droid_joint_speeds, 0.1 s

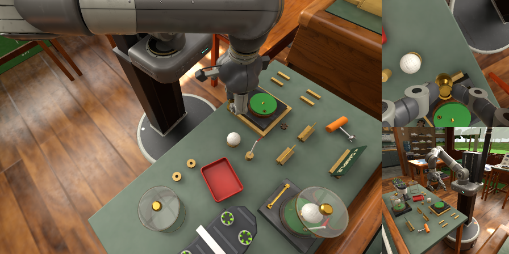R joints 87 58 108 127 -83 103 -131, 406 -69 1006, -6 2 -100, -78 62 6, 13, tips 0 -20 175, 30 98 176, 0 17 178, -30 95 176. Torso joints 700. Base. Camera 582 -382 1501, -37 31 -88, 74 66 -8

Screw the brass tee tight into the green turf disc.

[-0.78, -0.07, -0.23, -0.18, 0.02, -0.13, -0.41, 1.00, 0.000, 0.000, 0.000, 0.000, 0.000, 0.000, 0.000, 0.000, 0.000, 0.000, 0.000, 0.000, 0.009, 0.000, 0.000, 0.00]
